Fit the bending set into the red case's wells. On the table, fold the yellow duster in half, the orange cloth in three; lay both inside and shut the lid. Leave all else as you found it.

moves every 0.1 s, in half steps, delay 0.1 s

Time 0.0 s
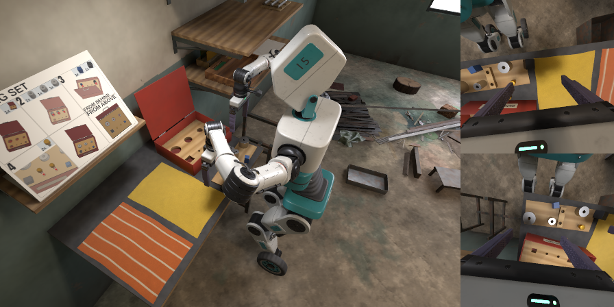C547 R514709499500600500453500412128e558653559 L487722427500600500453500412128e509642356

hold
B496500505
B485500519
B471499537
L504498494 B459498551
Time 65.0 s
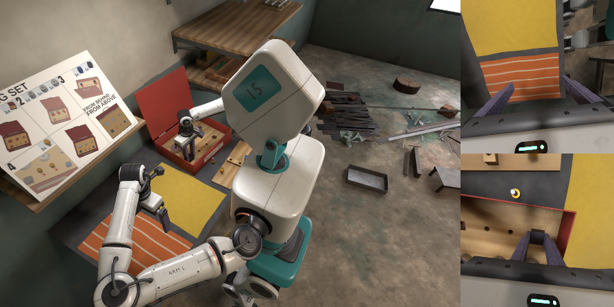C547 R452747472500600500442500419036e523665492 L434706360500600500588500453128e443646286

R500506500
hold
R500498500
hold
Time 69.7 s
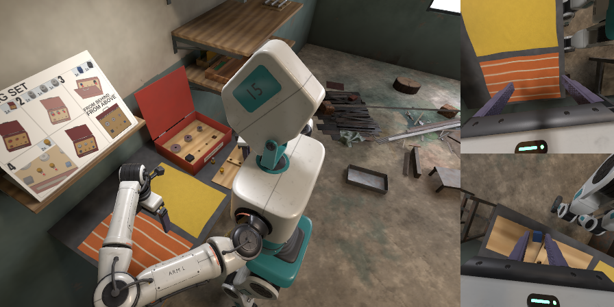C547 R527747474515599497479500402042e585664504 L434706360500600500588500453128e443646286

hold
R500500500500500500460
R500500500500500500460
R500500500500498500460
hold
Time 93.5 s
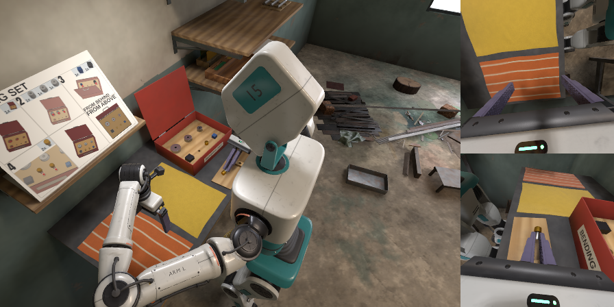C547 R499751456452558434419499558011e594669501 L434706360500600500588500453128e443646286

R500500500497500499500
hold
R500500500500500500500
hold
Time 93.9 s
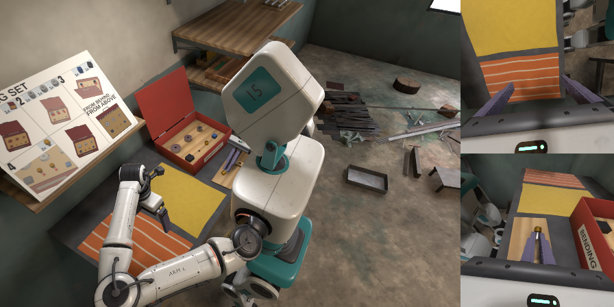C547 R499751456453558434419500558011e593670501 L434706360500600500588500453128e443646286

R500498500
R500498500500500500529
hold
R500500500
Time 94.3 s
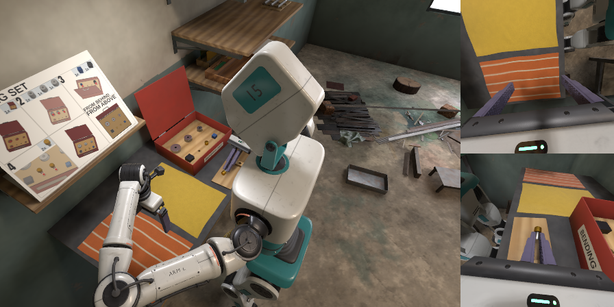C547 R499751455453558434419500558011e593669501 L434706360500600500588500453128e443646286

hold
hold
hold
R500498500
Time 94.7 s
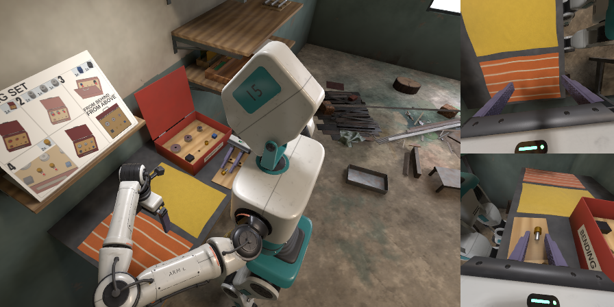C547 R499751456453558434419500558040e593669501 L434706360500600500588500453128e443646286

R500482500503500498500
R500464500507500496500
R499458498513500490500
R500464496520500486500
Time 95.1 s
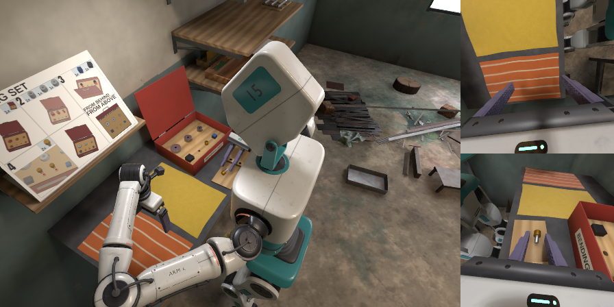C547 R499746455454562436419500558040e595668500 L434706360500600500588500453128e443646286

R498478497525500483500
R498492497527500479500
R496498498527500479500
R496498498529500478500e456502517
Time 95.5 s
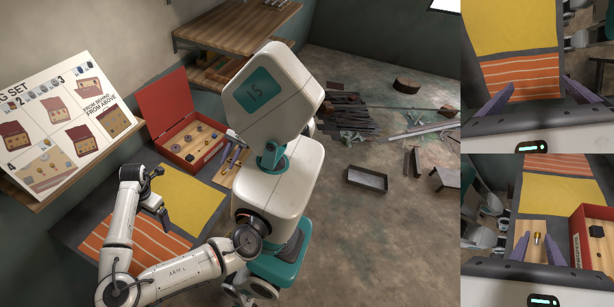C547 R499741455464578450419500558040e595666500 L434706360500600500588500453128e443646286

R499496498529500478500
R499496498530500480500
R499496498530500480500
R499494498529500478500e419496513
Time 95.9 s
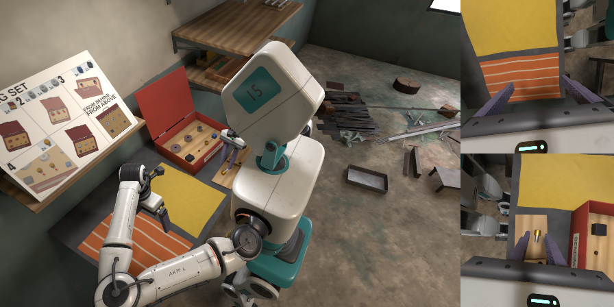C547 R498741454477592469419500558040e584667504 L434706360500600500588500453128e443646286

R499494498529500478500
R499494498529500478500
R500494500529500478500
R500496500530500480500
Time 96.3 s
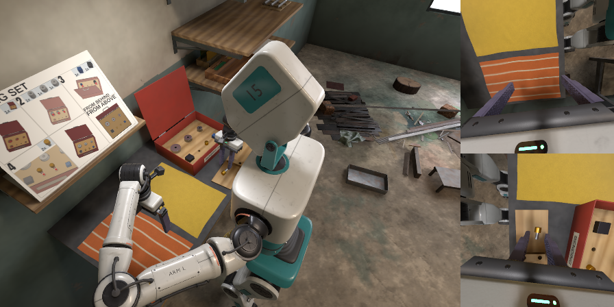C547 R498739454493599490419500558040e565666506 L434706360500600500588500453128e443646286

R499500498530500480500
R499504498529500478500e400488476
R497506499529500478500
R499504498530500480500
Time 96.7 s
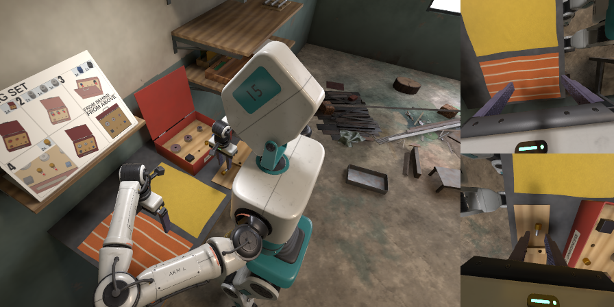C547 R498739454509599512419500558040e544664502 L434706360500600500588500453128e443646286

R501504497530500480500
R501504497530500480500e413490452
R499504498529500478500e417478443
R497504499529500478500e419478434
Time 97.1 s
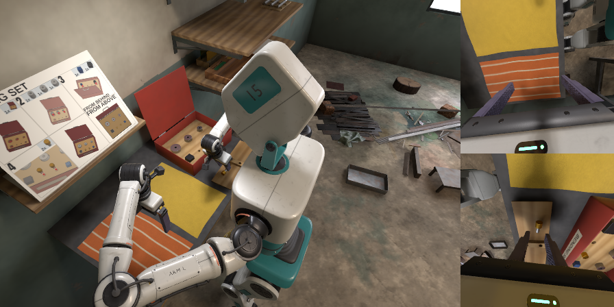C547 R498740453524591534419500558040e524663493 L434706360500600500588500453128e443646286

R499502498530500480500e427478432
R498500497530500480500e431484427
R498500497530500480500e438490423
R498502497528498481500e446496425
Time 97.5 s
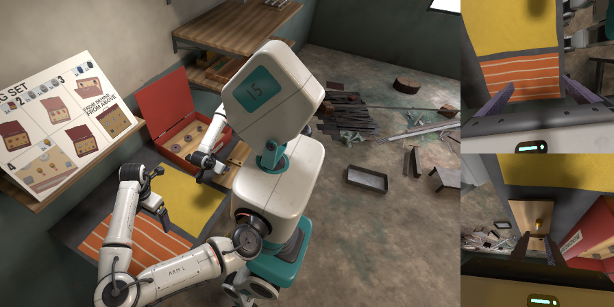C547 R497741453540573555419500559040e504658474 L434706360500600500588500453128e443646286

R498500497523498484500e460494433
R498498497516500488500e470490446
R499500498509500492500e482486462
hold
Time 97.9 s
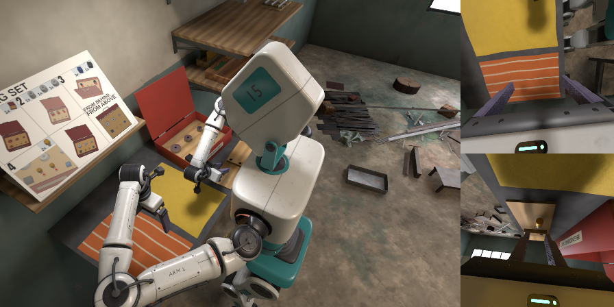C547 R497740452546561564419500558040e498657463 L434705360500600500588500453128e443647286

hold
hold
hold
R500514500
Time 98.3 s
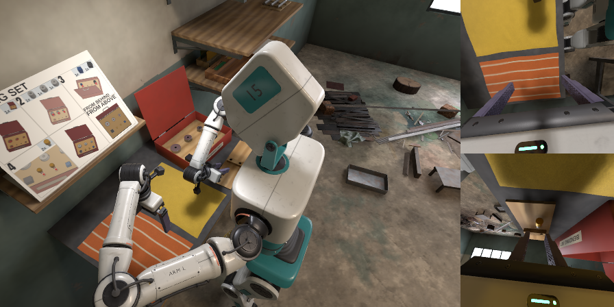C547 R497741452546561565419500558040e497656461 L434706360500600500588500453128e443646286

R498528501500498500500
R498534501
R497532499
R500530500
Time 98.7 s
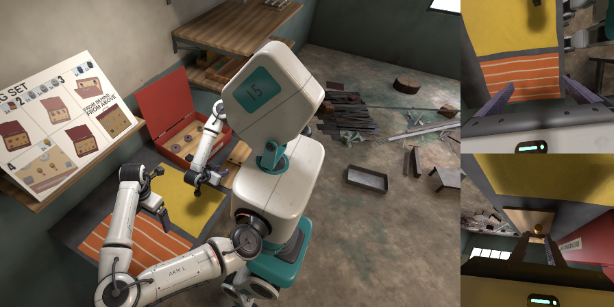C547 R497747452546560565418500558040e496659460 L434706360500600500588500453128e443646286

R500526500
R500514500
hold
hold
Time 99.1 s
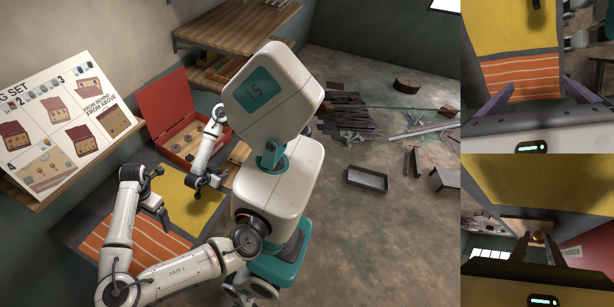C547 R497751452546560565418500557040e495663459 L434706360500600500588500453128e443646286

R500500500500500500460
hold
hold
hold
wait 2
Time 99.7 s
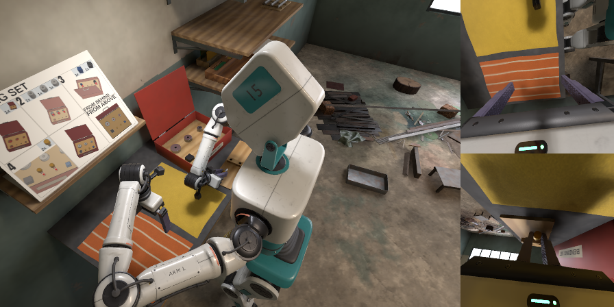C547 R497751453546560565418500557020e495663459 L434706360500600500588500453128e443646286

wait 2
R500478500
R500452500498500501500
R498424501498500504500
R498408504496502505500e519412517
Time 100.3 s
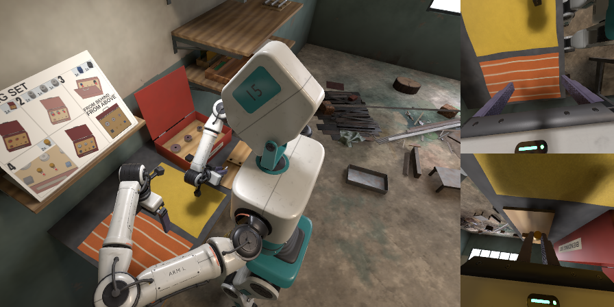C547 R496744452545562565418500557020e496659460 L434706360500600500588500453128e443646286

R497412507488504512500e533396524
R493426509480506521500e552412548
R491440512475508524500e566432563
R489446513475510524500
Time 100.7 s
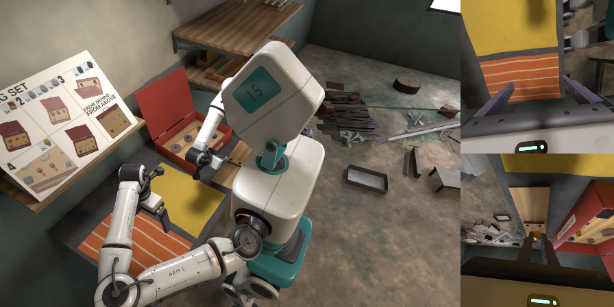C547 R495724454537576553420496560020e508636471 L434706360500600500588500453128e443646286

R486454515475508524500
R481464518476508526500
R478478525478508525500
R473490528476508526500
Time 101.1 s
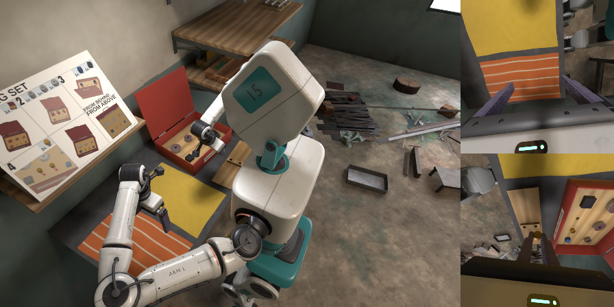C547 R491716459523590536426493566020e525630485 L434706360500600500588500453128e443646286

R469496530476506526500e573524556
R468496533476506526500
R469496535476508526500
R468496533476508526500
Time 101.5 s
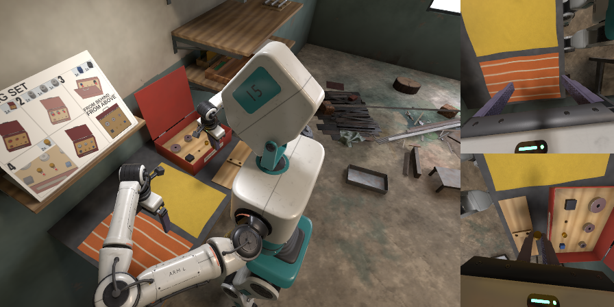C547 R485715465508598519430492571020e537634494 L434706360500600500588500453128e443647286

R468500533476508526500
R468502533476508526500
R467506534476506526500
R465508535476506526500
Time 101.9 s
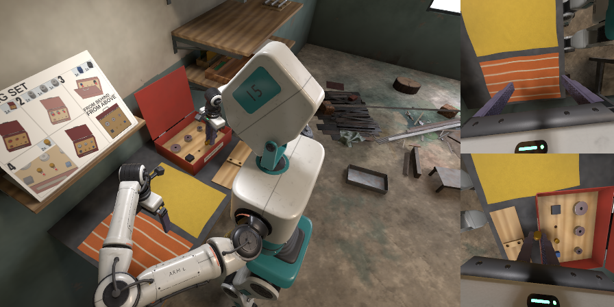C547 R478716472489599501436492577020e552641501 L434706360500600500588500453128e443647286

R466512532474508527500
R466512532474508527500
R465510535476508526500
R465510535476508526500
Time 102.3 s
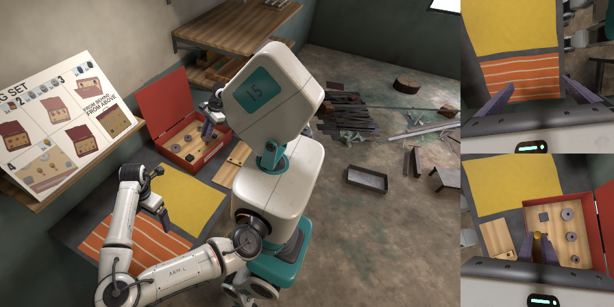C547 R470718479469594483442495581020e564650505 L434706360500600500588500453128e443647286

R465514535474508527500
R467520534476506526500
R479536527485504518500e514518501
R488552514493504511500
